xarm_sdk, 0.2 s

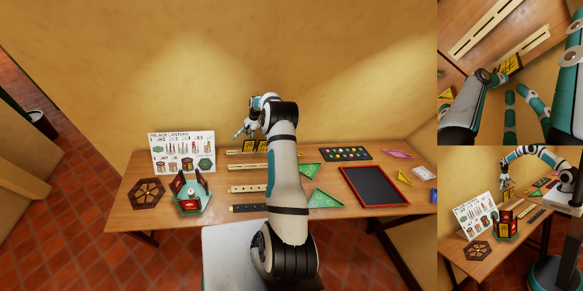R 730 -126 1042, 0 0 -100, 100 -9 0, 22, tips 0 -19 147, 112 -37 130, 11 15 147, -11 15 147, -111 -36 130. Base. Camera 21 176 1816, 64 -8 -76, -13 -99 0
arm.set_servo_cartesian([729.8, -125.7, 1041.9, -179.9, -0.2, 85.0])
arm.set_gripper_position(117)
arm.move_thumb(0.0, -18.7, 146.6)
arm.move_index(112.4, -36.6, 129.6)
arm.move_middle(11.3, 15.3, 146.7)
arm.move_ring(-11.2, 15.0, 146.7)
arm.move_little(-111.5, -36.1, 130.5)
base.move(0.0, 0.0, 0.0)

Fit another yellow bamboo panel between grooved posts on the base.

arm.set_servo_cartesian([738.5, -138.9, 1006.7, -180.4, -0.2, 85.6])
arm.set_gripper_position(120)
arm.move_thumb(0.0, -18.6, 146.5)
arm.move_index(112.4, -36.7, 129.8)
arm.move_middle(12.0, 15.7, 146.3)
arm.move_ring(-11.5, 15.3, 146.9)
arm.move_little(-113.6, -36.8, 128.3)
